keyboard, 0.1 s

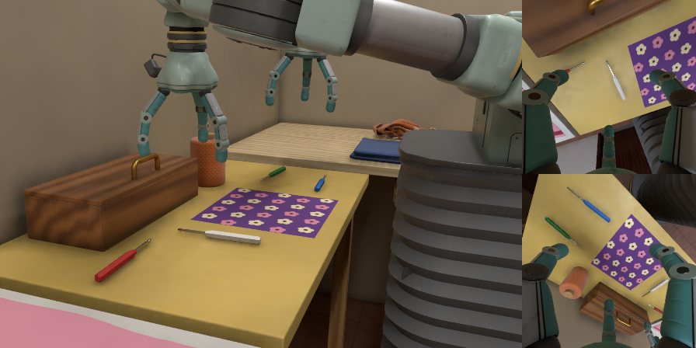R 90 101 1046, -5 100 6, -18 5 -98, 127, tips 0 -72 147, 62 36 147, -62 36 147. L -111 154 778, 1 100 6, 19 -6 98, 127, tips 0 71 147, 62 -36 147, -62 -36 147. Base. Camera 316, 1 25 97, 100 -3 0

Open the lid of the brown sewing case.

R> a20 f4 s6 i3 q7 j2 x14 thumb 0 2 1 index -4 -2 1 middle 4 -2 1 L> a7 f2 w7 i3 q6 x15 thumb 0 -2 0 index -4 3 0 middle 4 3 0
